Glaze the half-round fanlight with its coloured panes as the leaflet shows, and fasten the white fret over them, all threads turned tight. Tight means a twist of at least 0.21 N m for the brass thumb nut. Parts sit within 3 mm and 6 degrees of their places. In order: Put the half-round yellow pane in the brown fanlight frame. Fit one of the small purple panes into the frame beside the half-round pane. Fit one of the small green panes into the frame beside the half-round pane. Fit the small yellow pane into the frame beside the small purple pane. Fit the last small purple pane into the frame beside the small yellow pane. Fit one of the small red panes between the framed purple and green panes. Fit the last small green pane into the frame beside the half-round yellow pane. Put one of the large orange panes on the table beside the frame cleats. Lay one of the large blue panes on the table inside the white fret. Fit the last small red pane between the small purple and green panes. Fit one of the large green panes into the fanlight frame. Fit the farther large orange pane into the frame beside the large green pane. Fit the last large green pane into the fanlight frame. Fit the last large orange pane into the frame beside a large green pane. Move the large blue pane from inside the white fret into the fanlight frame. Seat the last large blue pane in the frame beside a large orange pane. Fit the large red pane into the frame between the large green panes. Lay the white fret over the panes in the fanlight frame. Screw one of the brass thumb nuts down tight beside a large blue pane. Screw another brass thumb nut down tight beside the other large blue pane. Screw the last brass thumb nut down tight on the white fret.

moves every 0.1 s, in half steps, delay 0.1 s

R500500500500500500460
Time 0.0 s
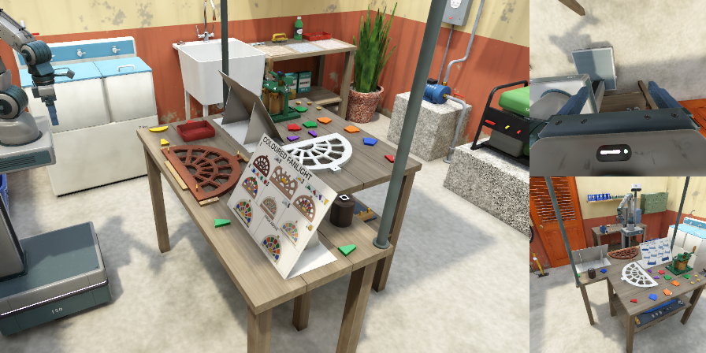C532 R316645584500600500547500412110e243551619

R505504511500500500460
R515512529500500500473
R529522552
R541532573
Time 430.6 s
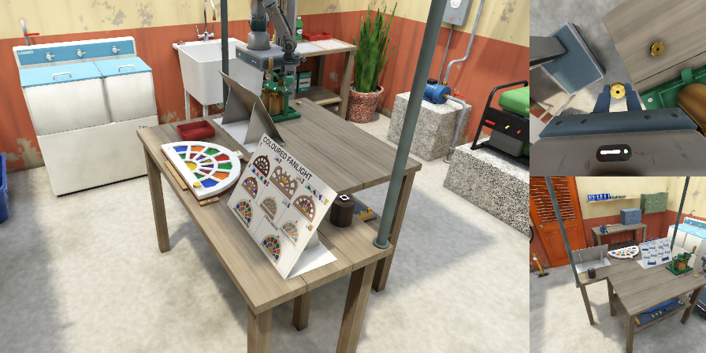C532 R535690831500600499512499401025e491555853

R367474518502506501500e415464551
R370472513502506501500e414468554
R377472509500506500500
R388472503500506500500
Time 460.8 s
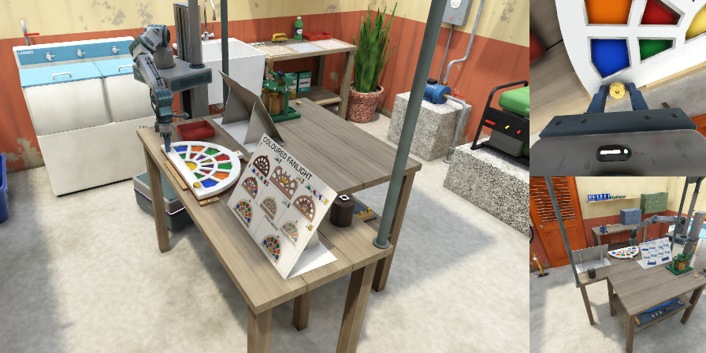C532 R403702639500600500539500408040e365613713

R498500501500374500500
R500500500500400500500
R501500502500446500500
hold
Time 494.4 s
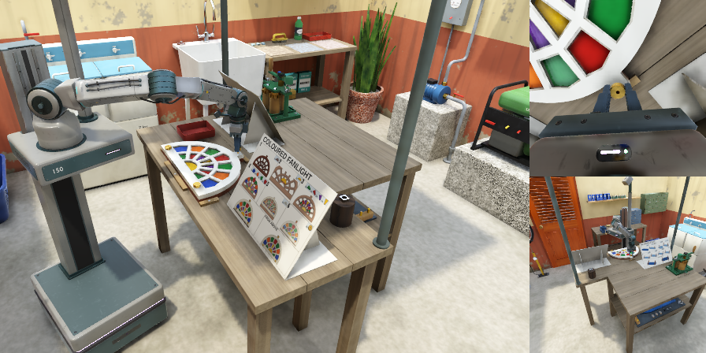C532 R478699635500600500511501599025e419609578

R498510501
R498508501
R500506500
R500502500
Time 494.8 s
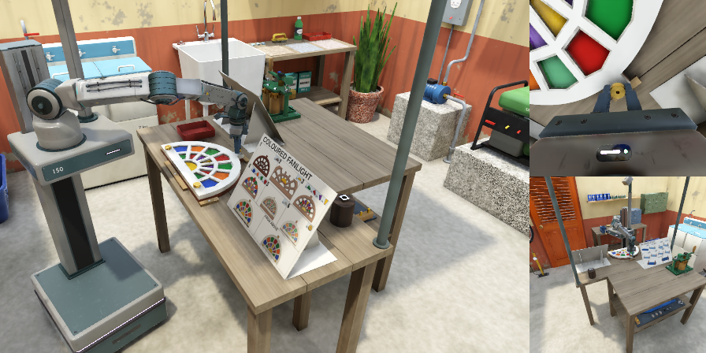C532 R478701635500600499511501599025e419610579

hold
hold
R500500500502548499500
R501500502501598498500e500492506
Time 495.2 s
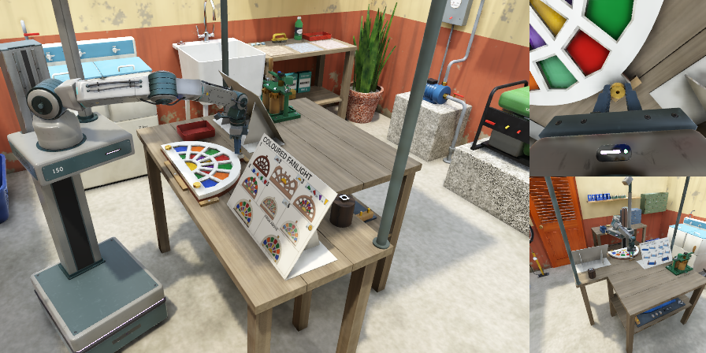C532 R478701635500600500513500599025e419610578

R501500502501624498500
R501500502501626498500
R501500502502628499500
R501500502502628499500e500492513
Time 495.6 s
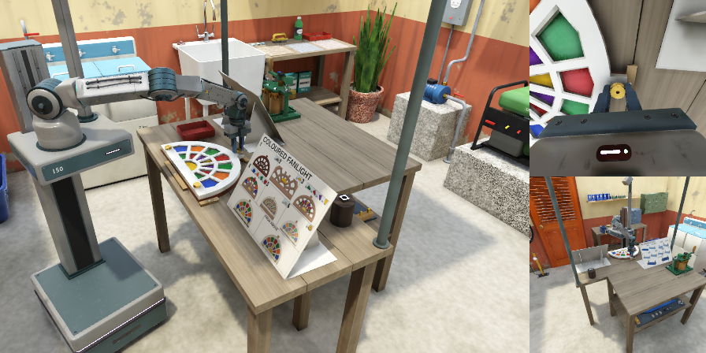C532 R478701635500600500584500555025e418607580

R501500502501626498500
R502500501501626498500
R502500501499626498500
R502498501499626498500
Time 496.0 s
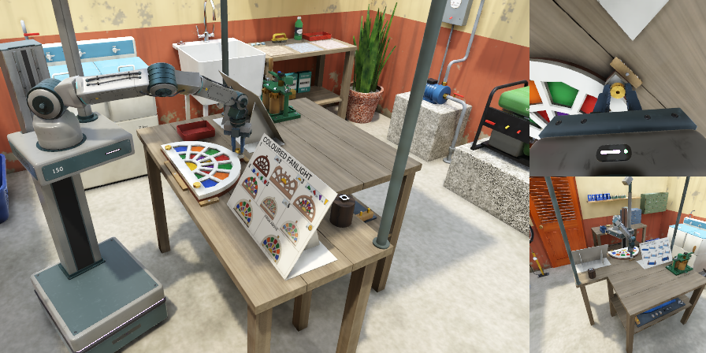C532 R478701635500600500595500470025e418605583

R502498501501626498500
R502498501501626498500
R501498502501628498500e497488518
R501498502501628498500
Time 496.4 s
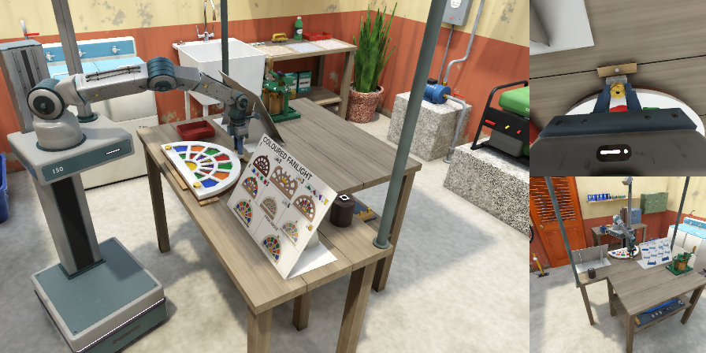C532 R478701635499600500526500403025e416601588

R501498502501626498500
R501498502501626498500
R501498502501626498500
R501498502501626498500
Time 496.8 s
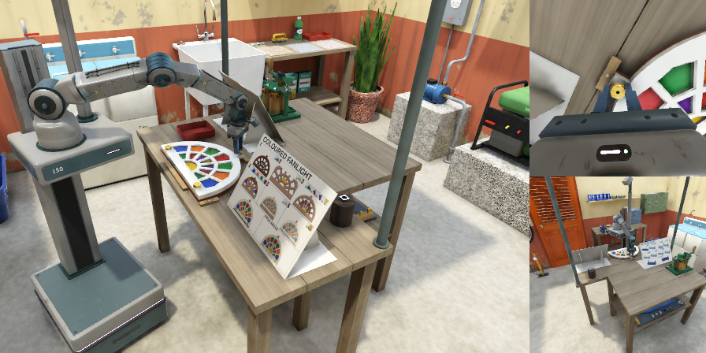C532 R478702635500600500441500419025e415598593

R499498504501626498500e492488523
R499498504501610498515
R499498504502528499500
R501498502500438500500
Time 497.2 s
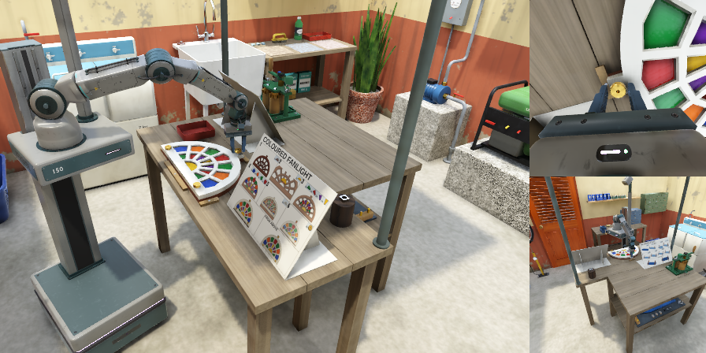C532 R478701635500600500405500470040e413597596

R501500498500386500500
R501500498498374501500
R499500498498372501500
R502500499500374500500e510516472
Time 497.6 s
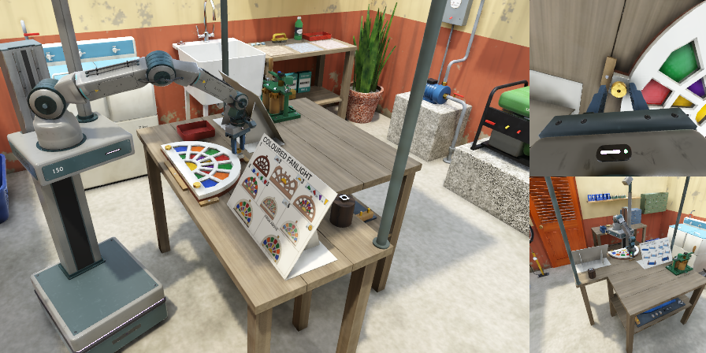C532 R478701635500600500458500409040e415599592

R499500498500374500500
R499500498498374501500
R498500501498372501500
R499502502499374502500
